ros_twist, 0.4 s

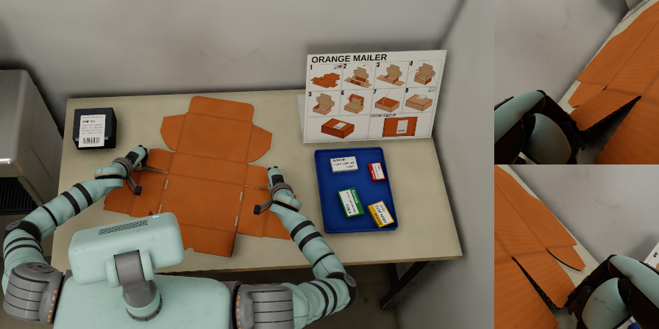R 548 -251 10, 34 7 -94, 93 15 34, 0, tips 17 37 68, 14 40 105, 5 37 63. L 586 145 12, 31 -14 -94, -89 32 -34, 0, tips 17 -37 67, 15 -39 104, 5 -37 63. Base. Camera -238 -185 1572, 47 1 -88, 6 -100 3

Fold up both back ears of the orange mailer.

right_twist: {linear: {x: 0.003, y: 0.017, z: 0.071}, angular: {x: 0.62, y: 0.09, z: 0.01}}
right_gripper: {position: 0.000}
right_thumb: {thumb_x: 0.000, thumb_y: 0.000, thumb_z: 0.000}
right_index: {index_x: 0.000, index_y: 0.000, index_z: 0.000}
right_middle: {middle_x: 0.000, middle_y: 0.000, middle_z: 0.000}
left_twist: {linear: {x: -0.002, y: -0.020, z: 0.069}, angular: {x: -0.58, y: 0.21, z: -0.02}}
left_gripper: {position: 0.000}
left_thumb: {thumb_x: 0.000, thumb_y: 0.000, thumb_z: 0.000}
left_index: {index_x: -0.002, index_y: -0.002, index_z: 0.001}
left_middle: {middle_x: 0.000, middle_y: 0.000, middle_z: 0.000}
cmd_vel: {linear: {x: 0.000, y: 0.000}, angular: {z: 0.000}}
